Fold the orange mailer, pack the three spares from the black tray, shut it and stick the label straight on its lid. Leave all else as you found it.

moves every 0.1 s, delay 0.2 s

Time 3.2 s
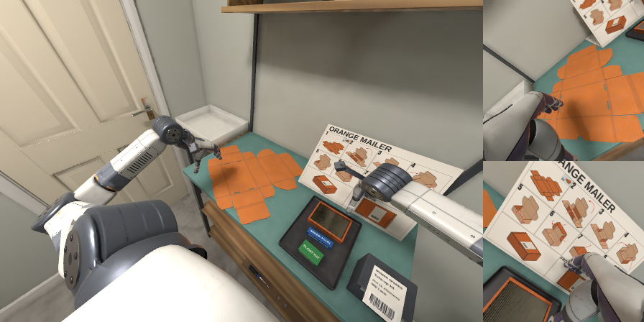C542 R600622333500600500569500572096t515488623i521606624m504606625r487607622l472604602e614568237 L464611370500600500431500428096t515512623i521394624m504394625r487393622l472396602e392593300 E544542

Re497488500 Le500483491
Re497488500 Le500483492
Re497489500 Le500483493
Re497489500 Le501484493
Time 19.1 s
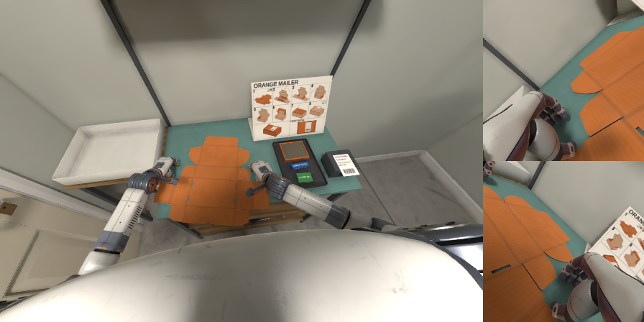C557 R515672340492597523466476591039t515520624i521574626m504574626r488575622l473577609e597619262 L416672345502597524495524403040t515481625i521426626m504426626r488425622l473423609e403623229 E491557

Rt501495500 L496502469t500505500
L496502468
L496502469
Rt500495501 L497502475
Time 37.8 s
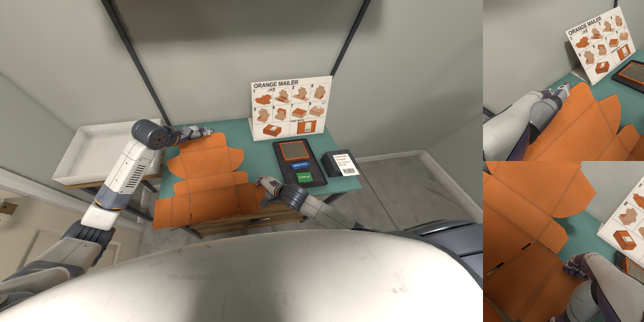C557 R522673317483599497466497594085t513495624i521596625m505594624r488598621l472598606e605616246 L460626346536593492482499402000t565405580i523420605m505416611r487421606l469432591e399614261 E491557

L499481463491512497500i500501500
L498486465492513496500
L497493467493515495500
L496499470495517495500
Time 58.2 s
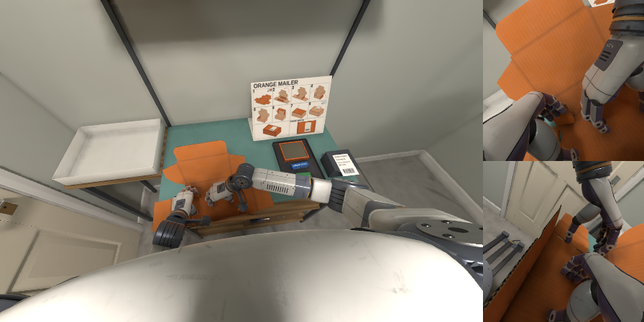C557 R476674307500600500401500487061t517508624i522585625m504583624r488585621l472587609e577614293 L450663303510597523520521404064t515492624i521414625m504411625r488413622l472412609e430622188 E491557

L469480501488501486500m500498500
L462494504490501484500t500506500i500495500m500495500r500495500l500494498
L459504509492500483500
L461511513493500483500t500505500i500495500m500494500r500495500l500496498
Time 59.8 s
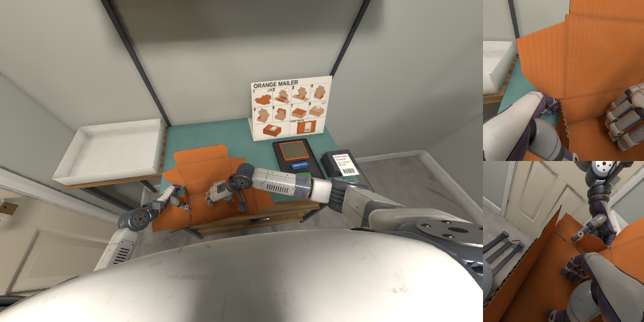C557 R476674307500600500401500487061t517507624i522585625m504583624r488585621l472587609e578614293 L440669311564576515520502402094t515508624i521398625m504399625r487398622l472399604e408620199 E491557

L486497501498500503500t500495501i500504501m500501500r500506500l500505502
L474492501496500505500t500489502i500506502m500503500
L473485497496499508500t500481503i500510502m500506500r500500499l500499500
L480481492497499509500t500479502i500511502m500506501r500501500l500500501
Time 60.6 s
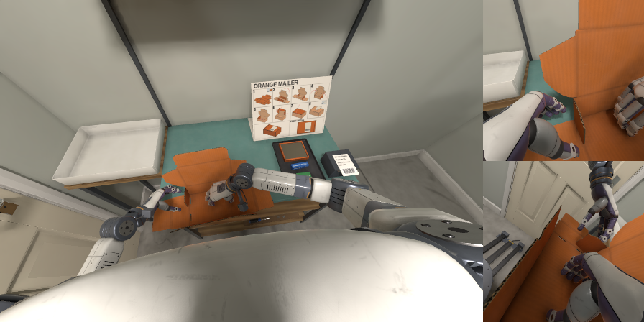C557 R476674308500600500401500487061t517508624i522585625m504583624r488585621l472587609e578614293 L430662304552584516521505402066t515488627i521409627m504405626r488403622l472403606e404615192 E491557

L494486493499500506500t500491501i500505501m500503500
L498495498t500497500i500501500m500501500
Lt500491500i500504500m500502499
L499501502500500500500t500504499i500499499m500499500
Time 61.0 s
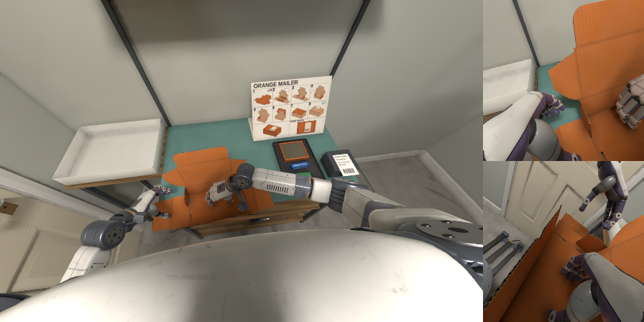C557 R476674308500600500401500487061t517508624i522585625m504583624r488585621l472587609e577614293 L426653299542589516521507402078t515499625i521406626m504407626r488406621l472405607e404611186 E491557

hold
L497504496501500501500t500504499i500501499m500501500r500502500l500502501
L492509486502500501500i500502500
L487513476503500502500t500496500m500501500r500505500l500504502
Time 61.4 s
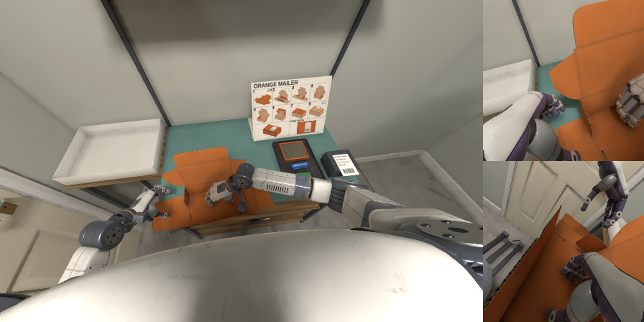C557 R476674307500600500401500487061t517508624i522585625m504583624r488585621l472587609e577614293 L426653299542590515520507402074t515497624i521407625m504407625r488406621l472405607e404611186 E491557

L485514473503500503500t500486501i500507501m500504500
L488515470505499503500t500495500i500502500m500501500r500504500l500504501
L493518465506499503500t500487500i500507500m500504500
L498521459508499504500t500501500i500499500m500501500r500503500l500502500
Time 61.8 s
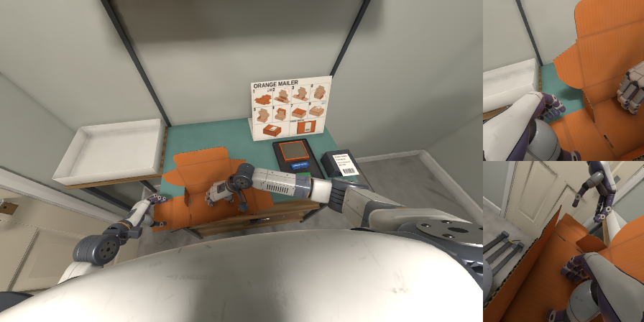C557 R476674308500600500401500487061t517508624i522585625m504583624r488585621l472587609e578614293 L422657290539590519520512403068t515493624i521411626m504409625r488411621l472409609e403603177 E491557

L503523455510500505500t500494500i500503500m500503500l500501500
L507523455511500505500t500505500i500501500m500503500r500502500l500501500
L511522458511500504500m500503500l500501500
L517518467510499503500t500505500
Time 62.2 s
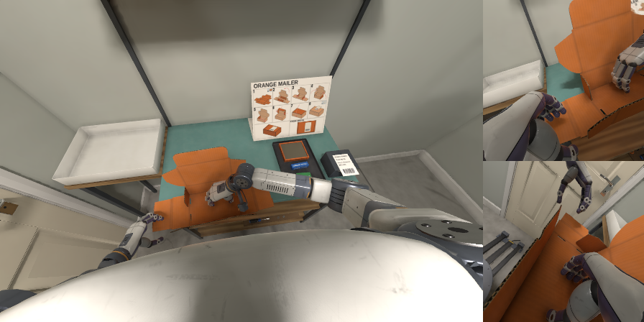C557 R476674308500600500401500487061t517508624i522585625m504583624r488585621l472587609e577614293 L421665274534589529520524405058t515486625i521414626m504412625r488414621l472412609e401589166 E491557

L525514479509500502500
L529510495506500501500
L527507511503500500500
L518504524500500500500
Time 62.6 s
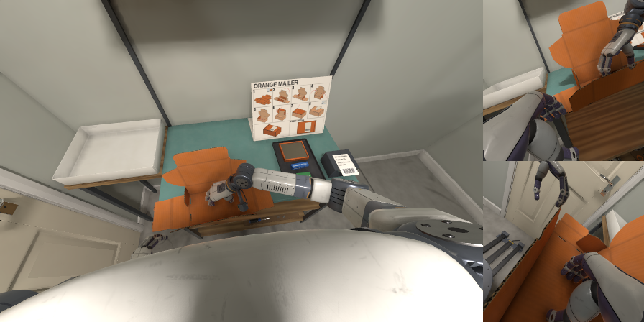C557 R476674307500600500401500487061t517507624i522585625m504583624r488585621l472587609e578614293 L428672260529586542519538410059t515490625i521416626m504415625r488415621l472413609e399582164 E491557

L506503533496500500500
L500501538492499500500
L502498539488499501500
L509495536486499502500
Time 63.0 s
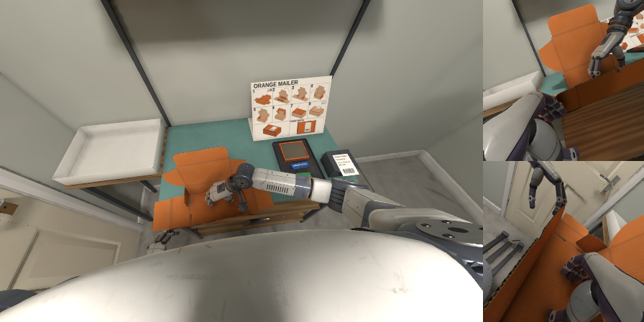C557 R476674308500600500401500487061t517508624i522585625m504583624r488585621l472587609e577614293 L435674267529586543519539410059t515490625i521416626m504416625r488415621l472413609e408591164 E491557

R504513502 L516493530484499503500e583539517
L522494523482499503500i501498500e566532523
L525495517482499503500i501497500e545524524
L529496509484499503500e530515519
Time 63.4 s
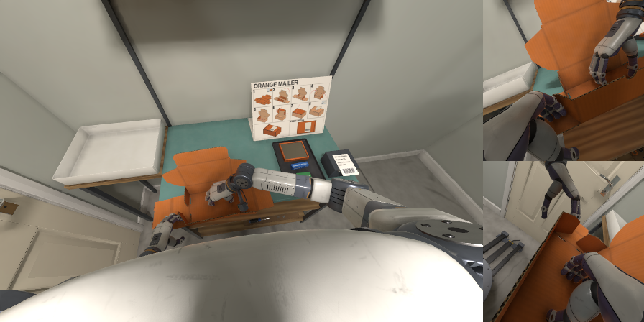C557 R476674308500600500401500487061t517508624i522585625m504583624r488585621l472587609e577614293 L438672280526592528519523405059t515490625i520418626m504416625r488415621l472413609e436607167 E491557

L532496501487499504500i501497500e520507510
L530497493490500505500e514499501
L524498487493500505500e509494494
L517500487495501504500e505492492
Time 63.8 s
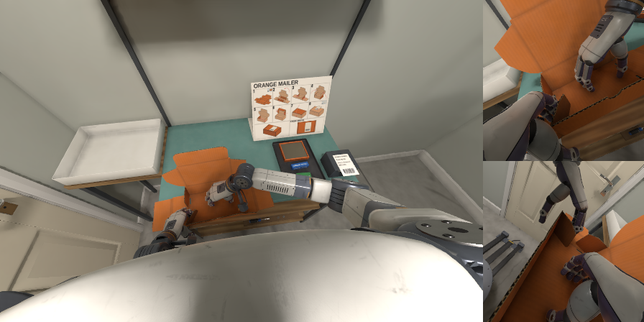C557 R476674307500600500401500487061t517507624i522584625m504583624r488585621l472587609e578614293 L449670283522597507521503402060t515490625i521415626m504416625r488415621l472413609e450613175 E491557

L508501493e501496495
Li500502499e499499499
hold
L499498509i500503500e493506506
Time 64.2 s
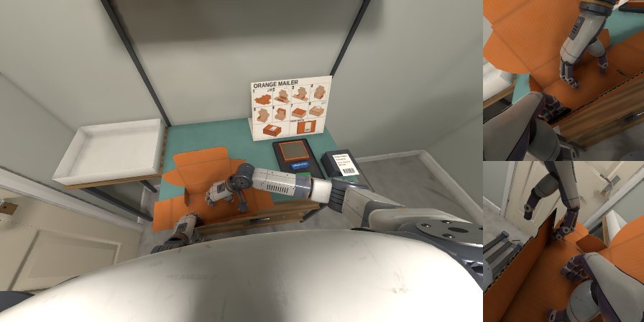C557 R476674307500600500401500487061t517508624i522585625m504583624r488585621l472587609e577614293 L456670278516599500521497402061t515490625i522413626m504415625r488415621l472413609e453611173 E491557

L498492523501500500500e481517518
L498488536502500500500e470525529
L497487540502500500500i499501500e466526535
L497490532502500500500e472519530
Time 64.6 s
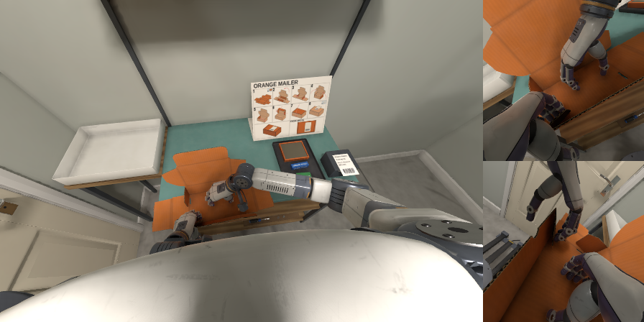C557 R476673308500600500401500487061t517508624i521585625m504583624r488585621l472587609e577614293 L456668281516599501520498402060t515490625i521416625m504415625r488415621l472413609e450614175 E491557

L498495518i500499500e485510516
L500499506500500500500e496503505
Le500500501
hold
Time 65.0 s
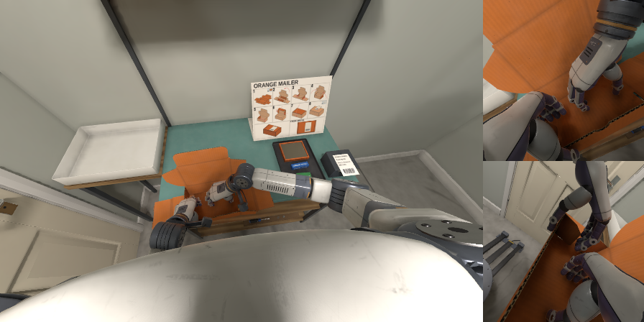C557 R476673307500600500401500487061t517507624i522584625m504583624r488585621l472587609e578614292 L455664293516599503520500402061t515492625i521416625m504415625r488415621l472413609e439622186 E491557

Lt501498500
L499501502
Lt501497500
hold
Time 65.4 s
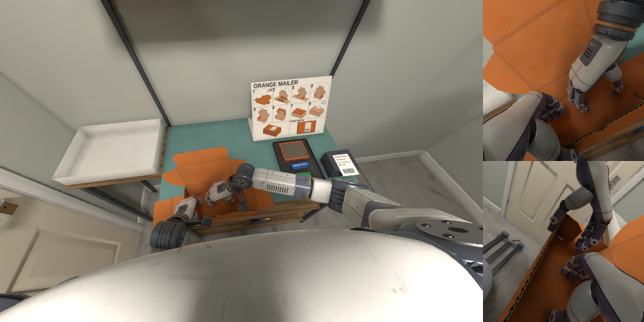C557 R476674307500600500401500487061t517507624i522584625m504583624r488585621l472587609e577614293 L456664293516599503520500402062t515492625i521416625m504415625r488415621l472413609e439622186 E491557

R504509502 L500498495502500501500t500498500i500499500m500499500r500499500l500499500e493495491
R504502502t498501500i499501501m500502501r500501500l500501500 L502492481505500501500e481483475
R503494502t498500500m500503501 L501483475508501502500t500502500i500497500m500497500r500497500l501499500e477475466
R502487502t499498500r500502500 L498475481511503503500t500504500e481474470
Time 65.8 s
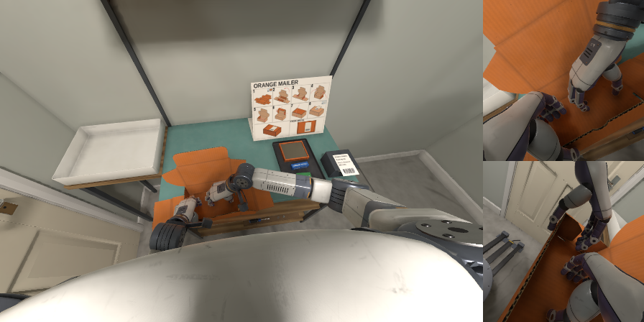C557 R476673307500600500401500487061t517508624i521585625m504584624r488585621l472587609e578614292 L456663291515599505520502402060t515491625i521415625m504415625r488414621l472412609e438621185 E491557

R501481499500503500500t500488500i500510500m500511500r500511500l500510497 L491474489513504504500t500506500i500495500m500495500r500496500l501498500
R503480497500509500500t500489500 L484480490514504504500m500497500
R504482496499515500500 L474491486514504504500t500505500i500496500m500496500r500496500l499495498
R503486496499518499500 L465503482515504505500
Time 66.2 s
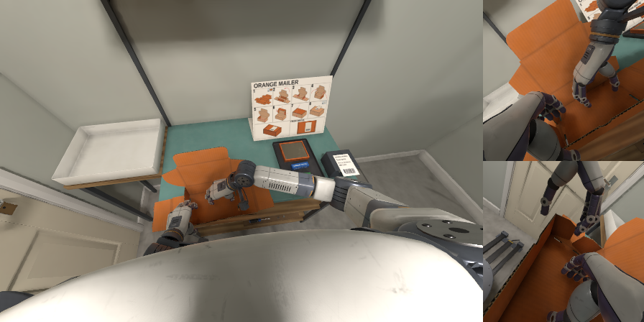C557 R477668307501600500401501490074t515502624i521591626m504592625r488592622l472593608e579613293 L454654284511597520516518403069t515495625i521411625m504411625r488411621l473410609e431611172 E491557

R502489496499519499500i500501500 L458510479516503506500t500504500i500496500m500496500r500496500l499495498
R502490496499519499500 L457513478516503506500
R503490497499520500500 L460518477516503505500t500504500i500496500m500495500r500495500l499493497
R503490498499521500500 L465529477516503504500
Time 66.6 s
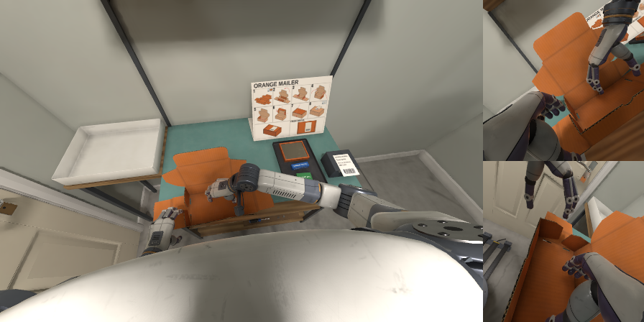C557 R479662305502600498401502514084t515497624i521596625m504596625r488597621l472597606e582616288 L439654278506592540509539408078t515500625i521407625m504407625r488407621l473408608e425597160 E491557

R502490499499520500500 L470538477516503503500t500505500i500496500m500495500r500495500l500494497
R502490499499519500500 L472541477517503503500m500497500
R502490499499519499500 L472540477517503503500t500505500i500495500m500496500r500496500l499494497
R502490499499520499500 L472540477517503503500m500497500
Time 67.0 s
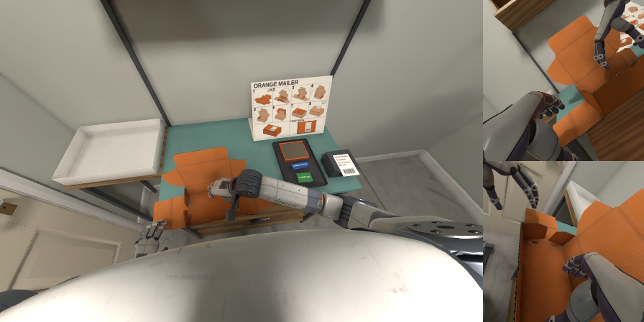C557 R480658304500600496409502541084t515497624i521596625m504596625r488597621l472597606e582620281 L425666269503581559502559419088t515505625i521402625m504402625r487401621l473404607e433593156 E491557

R502490498499520499500 L477541482516502502500t500504499i500496499m500495500r500496500l499494497
R502492495499520500500 L488542491514502500500m500497500r500497500
R500494492499520500500e488510483 L497542499513501499500t500504499i500497499m500496500r500495500l500495497
R500497490499520499500 L501541503512501499500r500497500
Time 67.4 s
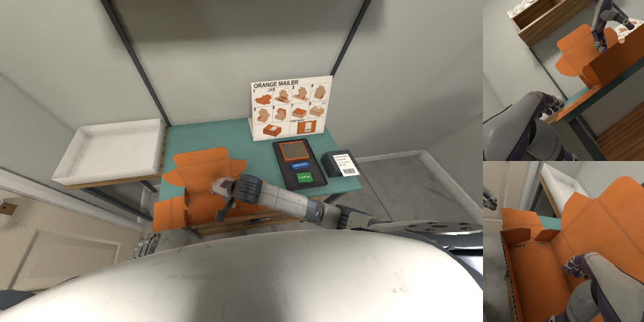C557 R481654304500600494424504565084t515497624i521596625m504596625r488597621l472597606e579624274 L415681261503565576498576435096t515509624i521397625m504397625r487397621l472400605e437605165 E491557

R499499489499519499500 L500532508510501500500
R498501488499519499500 L497518517507501500500
R498501489499519499500 L495507524505501500500
R498500488499520500500 L496503526504500500500
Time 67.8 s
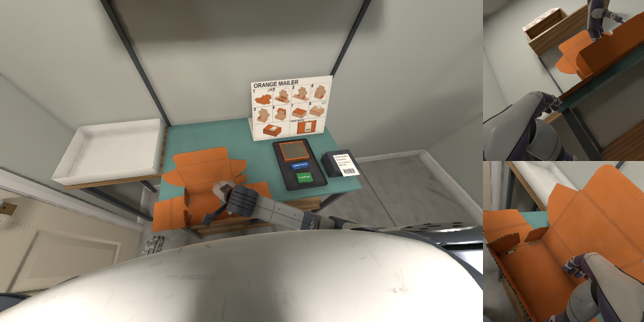C557 R481652300498600493445505583084t515497624i521596625m504596625r488597621l472597606e574628266 L415695263504552586497586448096t515513623i522395624m504394625r487393621l473399604e435619182 E491557

R499501489499520500500 L497502520503500500500
R499501489499520499500 L498501511
R499509491501515499500
R499521494504508500500e503501489
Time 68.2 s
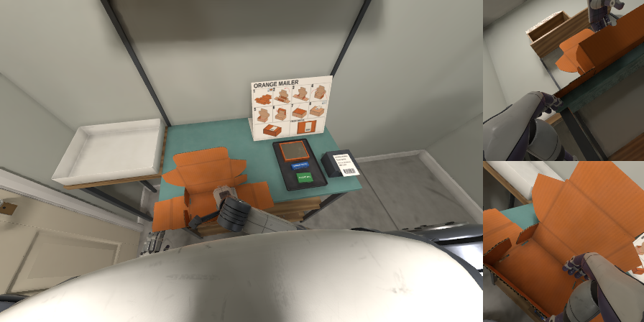C557 R480653295496600492470506595084t515497624i521596625m504596625r488597621l472597606e566631256 L413696272505547588497588453096t515513623i522395624m504394625r487393621l473399604e433624191 E491557

R500531497506502501500
R501534499506500501500
R501534499505499502500
R500532499505500501500
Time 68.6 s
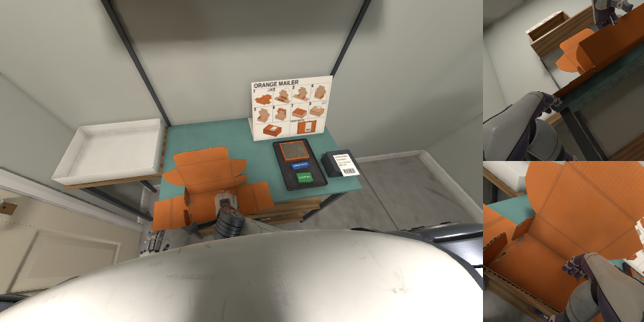C557 R480661293495600498480501598084t515497624i521596625m504596625r488597621l472597606e566632251 L413696273505547588497588453096t515513623i522395624m504394625r487393621l473399604e432624192 E491557

R500528499503500501500
R500522500
R500513502496500499500
R500505503488500497500e493500511
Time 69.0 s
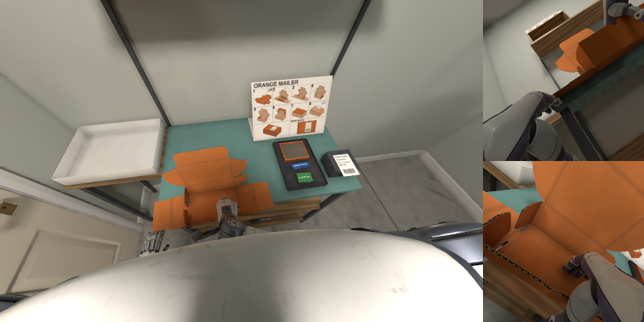C557 R480673293494600503480496598084t515497624i521596625m504596625r488597621l472597606e569631248 L413696273505547588497588453096t515513623i522395624m504394625r487393621l473399604e432624192 E491557

R500503505483500496500e489501516
R500502505480500496500
R500503504479500496500m500502503
R501503504479500496500m500503503
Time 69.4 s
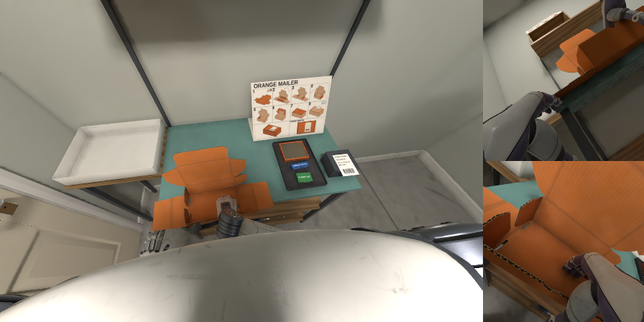C557 R479673295496600491480508598083t515497624i521596626m504595623r488597621l472597606e567632252 L413696273505547588497588453096t515513623i522395624m504394625r487393621l473399604e432625193 E491557

R501504503478499495500t500501501
R501505502478499495500m500504503
R501507501481499496500i501502500m500505503
R502509498487500497500m500506502 L500500501
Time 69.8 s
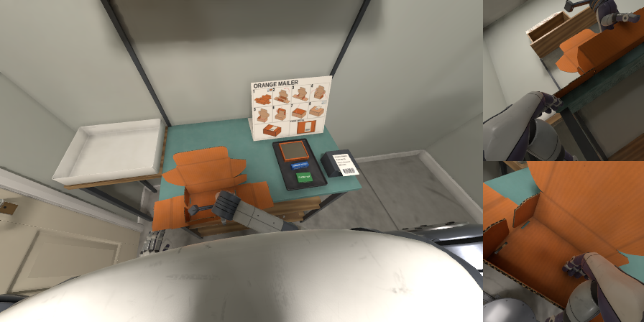C557 R479670296501595469481530593083t515497624i521595626m504594625r488597621l472597606e560632257 L413696273505547588497588453096t515513623i522395624m504394625r487393621l473399604e432625193 E491557

Ri501504499m500507502
Rm500508501
Ri501504499m500508501
Rt501501499i501504499m500509501
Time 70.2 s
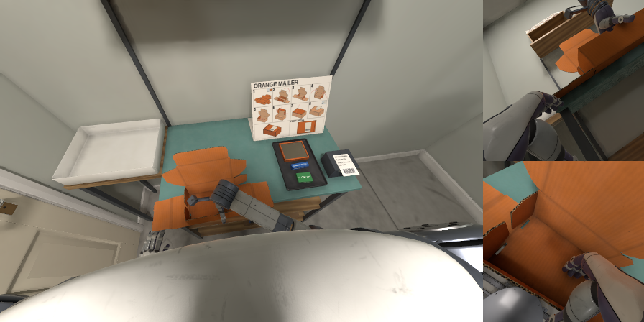C557 R479669297502592460482539590082t515497625i521595626m504593625r488597621l472597606e557632260 L413696273505547588497588453096t515513623i522395624m504394625r487393621l473399604e432625193 E491557

Rm500509501
Ri501504499m500510501
Ri501505500 L500500500
Rm500511501
Rt499500500
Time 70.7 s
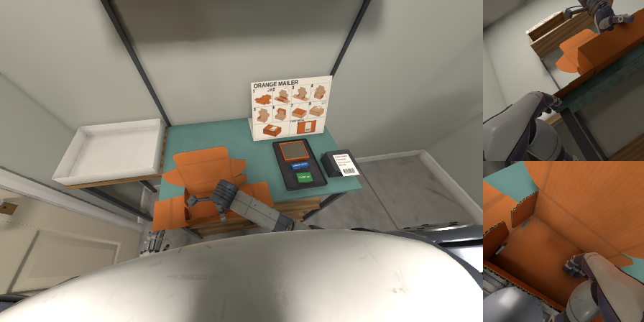C557 R479669297502592460482539590082t516498624i521595625m504594625r488597621l472597606e557632260 L413696273505547588497588453096t515513623i522395624m504394625r487393621l473399604e432624193 E491557

Rm500511501
Rm500511501
Rt500499501
Ri502505499m500512501 Lr500502500
Li501500500m501500500r500520501l499504502
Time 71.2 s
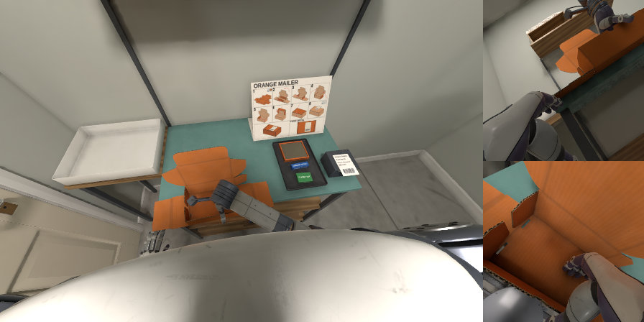C557 R479669297502592460482539590083t515497624i521596626m504595625r488597621l472597606e557632260 L413696273505547588497588453096t515513623i522395624m504394625r487393621l473399604e432624193 E491557

Li502500500m502500500r501551488l503535504
Rt500502500m500513500 Lr502562458l506559484
Rt500503500 Lr503543449l506553459
Lr501515463l502525453
Rt500502500i502504498
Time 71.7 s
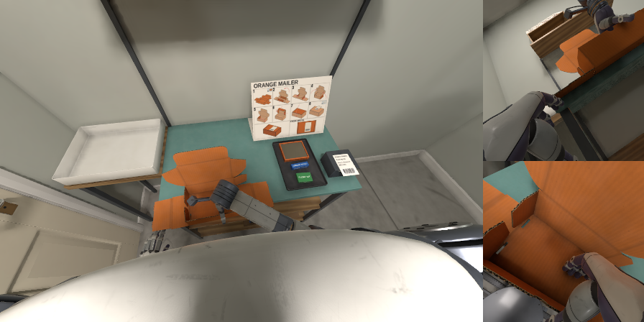C557 R479669297502592460482539590085t515495624i521596626m504595625r488597621l472597606e556632260 L413696273505547588497588453096t515513623i523395624m505394625r488445607l477436607e432624193 E491557

Rm500513500 Lr500500497
L500498502t500499500i500502501m501500500r500499495l501500497
Rm500514501 L500486501497500500500t500494502i500504502m501503501l501500498
Ri500503500 L500473501495500500500t500495501m500504500l500500499e498480463
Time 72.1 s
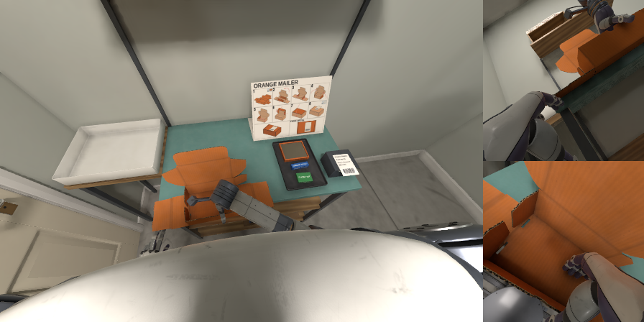C557 R479669297502592460482540590084t515497624i522597625m504595625r488597621l472597606e556632260 L413696273505547588497588453096t515513623i523395624m506394625r490460571l478461561e432624193 E491557

Rm500515501 L500465501494500500500t500491502i500506501r500500498e493472457
L502464502493501500500t500485503i500509501m500506500r500500497l500500498
Ri500502500 L505464502490501497500t501475504i500513502m500511501
L509466503486501493500t501480502i500510501m500509500r500500497l501499497
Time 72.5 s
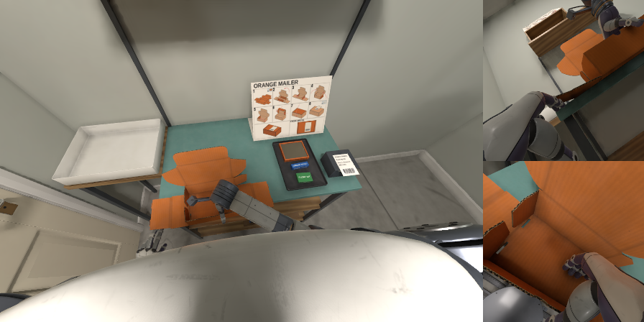C557 R478669297503592460482540590084t515497624i522598625m504595625r488597621l472597606e556632260 L413687273505552586497586448093t515507624i523400626m506399626r490459566l478461559e431618181 E491557

Ri500502500m501516500 L512466504484501491500t501480499i499511500m500509499r500500497
L512466505483502491500t500491498i500506499m500504499r500500497l501499498
R502512497i500501500 L511470505482503493500t500502498i500500499m500500499r500500497l500499498
L511474507482504495500t499511498i501501499m500505500r500499503l500501504
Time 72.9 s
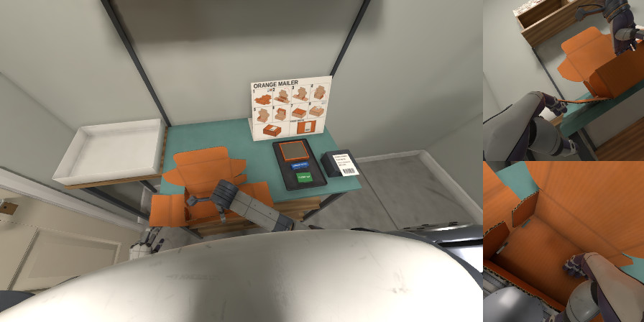C557 R478669297502592460482539590084t515498624i522598625m504595625r488597621l472597606e556632260 L417674273511566575502575434054t516481627i523414627m506411626r490460563l479460556e428605167 E491557

Ri499500500 L511477508482505496500t499523498i501488499m500493500
L511478508482506496500t500510499i501495499m500502500
L510479508481506497500t500513499i501486498m500492500r500500502
Ri499500501 L510480508482506498500t500506500i500490498
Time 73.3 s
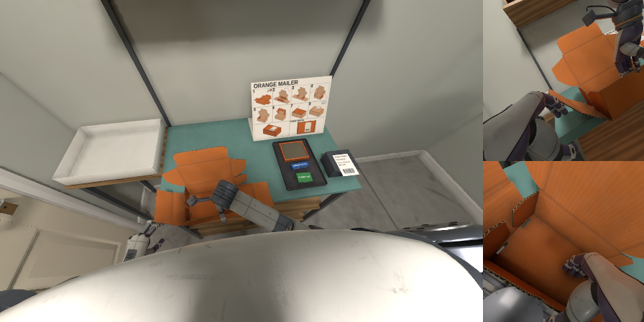C557 R478669297502592460482539590084t515498624i522598625m504596625r488597621l472597606e556632260 L422663274520581556504556417058t515488625i523416626m506414625r490459564l479461558e413592162 E491557

Rm501517501 L511483510483508500500i500490499r500501501
Ri499499500m502517500 L510486512484511503500
Rt500500501 L509487514485513506500i500499500
L509488514486513506500i500501500
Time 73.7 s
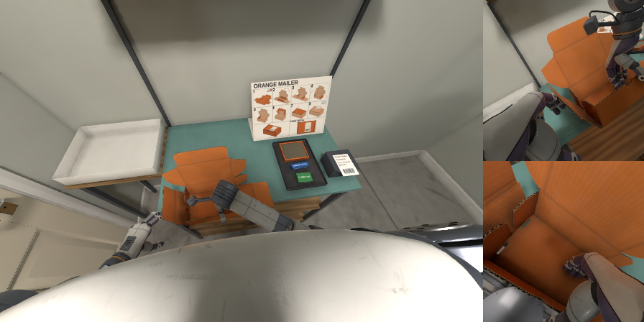C557 R478669297502592460482539590084t515498624i521597626m503596625r488597621l472597606e556632260 L427655275526591532498534406081t515500625i524402625m506407626r490459566l479461559e389580170 E491557

L510488515486513506500t500495501i500505501m500503500r500500499
Ri501500500 L510488514487513506500t501489501i500507502m500506500r500500497l500500497
Rt500503500i501498500m501504500r500494500l500495502 L507491513490514508500t501482500i500510501m500509499l501500497
Rt500507501i500496501m500499500 L503494512494516508500t501485499i500508500m500507499r500500497
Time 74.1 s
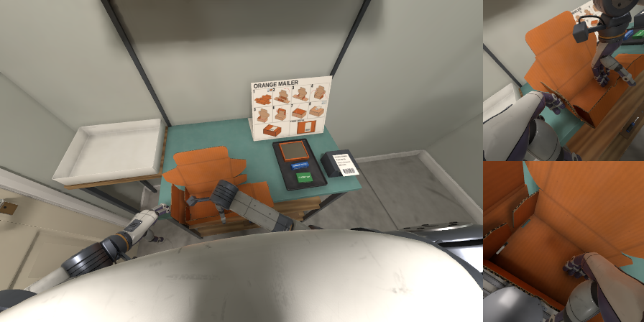C557 R479669297503592460482539590085t515496625i520596625m504595625r488597621l472597606e556632260 L431651279523597509479514403080t515500625i523404625m506407625r490460566l479461559e367570195 E491557

Rt501512501i500494501m500498500 L502496511496517508500t500487498i500508499m500507499r500500497l501499498
Rt500508501i500497501 L502496511497518508500t499512499i501496499m500495500r500500502l500500502
Rt500504500i500497500m500499500r500498500l500498501 L504496511497518507500r500499503
Rt500501500i501498500 L504495512497518507500t499511500i502495500m500497501r500500504l500500503
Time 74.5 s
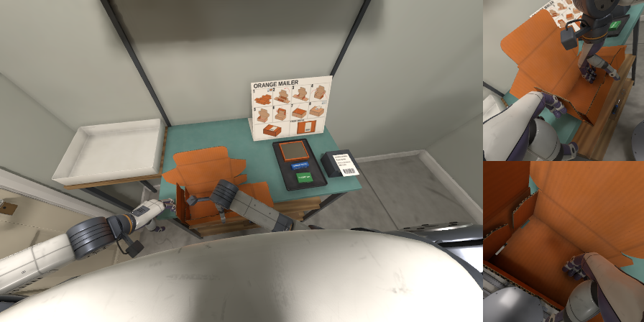C557 R478669297502592460482540590079t515500625i521594626m504593625r488591621l472593608e556632260 L432648283512599494458500409051t516481625i523415626m506416624r490460562l479461556e360566212 E491557

Rt500499500 L504496512497518508500t500505500i501496500m500499501l500500502
Rt500498500i501499500m500501500 L504496512498518507500t500501500i501498500m500501500
L506498510499519504500
Rt500499500 L506499510501519501500t500499500
